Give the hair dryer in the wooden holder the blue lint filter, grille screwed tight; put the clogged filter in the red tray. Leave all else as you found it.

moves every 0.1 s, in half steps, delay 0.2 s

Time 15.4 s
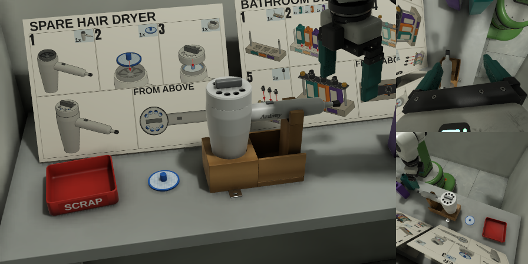C534 R559614445510599504547498412094e631538412

hold
R498492501
R494480506503500501464
R478470523515502503500
R456464546533506507500
R438462567548508513500
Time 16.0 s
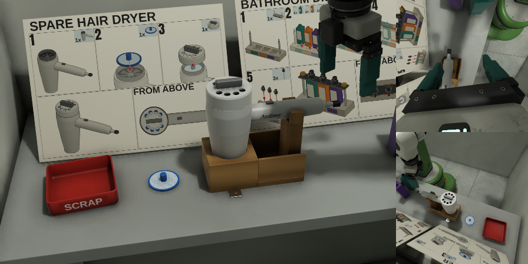C534 R557610447509599508546503411082e631536412

R428464577555510518500
R416466567544512524500
R407466552525514525500e455522544
R402472525506514524500e447516549
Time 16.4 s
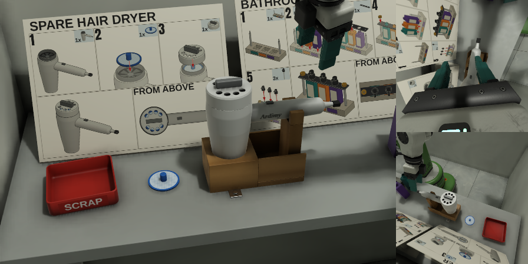C534 R542603462499591541537538415058e625540419

R399482493493512522500e438510549
R404492460474514516500
R413500438454514504500
R423506428446514492500
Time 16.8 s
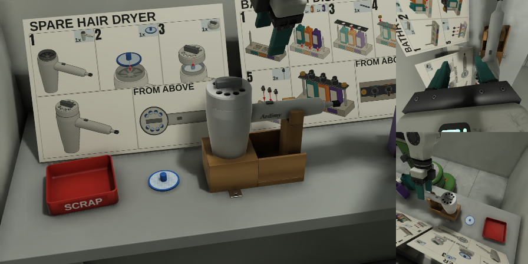C534 R521599461490592537522538410058e612542429

R433512429448512487500
R451518447462508488500
R476524472480504492500
R495520491e487502505
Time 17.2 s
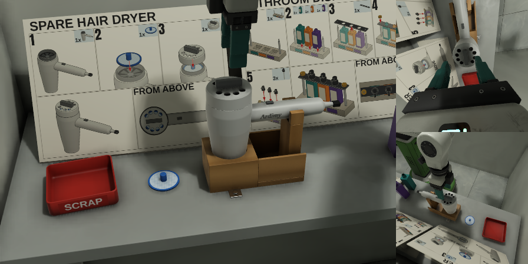C534 R506601448498600503515504401058e593542438

Re500498500
hold
R500500500
R500500500500500500472
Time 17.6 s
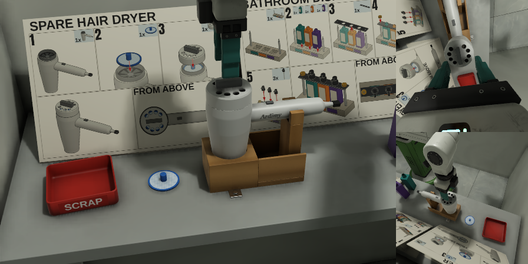C534 R506604447500600500514500401058e592542439

R502506504
R506516506498498501500
R506526508
R505534509
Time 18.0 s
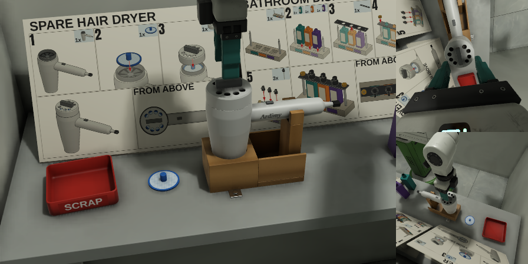C534 R506605447500600500515500401058e592543439

R503534505500500500460
R502530504500500500460
R501518502
R500508500
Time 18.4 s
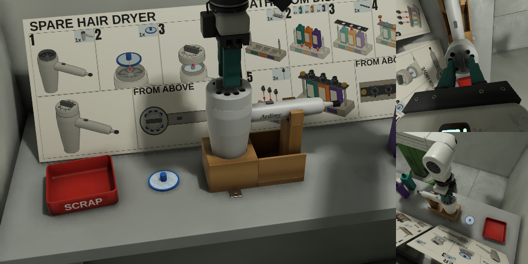C534 R507612448500600499515499401023e593548439

R500500500500490500500
R500500500500474500500
R500500500500448500500e500494500
R500500500500422500500
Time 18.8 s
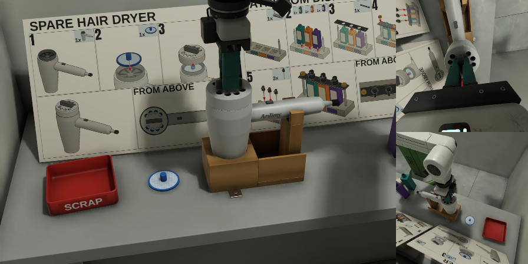C534 R507613448500600499523499403011e593549439

R500500500500404500500
R500500500501396502500e502498499
R500500500501394502500
R500500500500394500500
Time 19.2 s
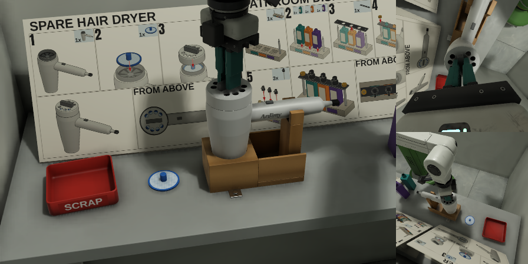C534 R507613449500600499578500437011e592548439

R500500500500394500500e498504501
R502500499501394502500
R502500499501394502500e502500499
R500500500500394500500
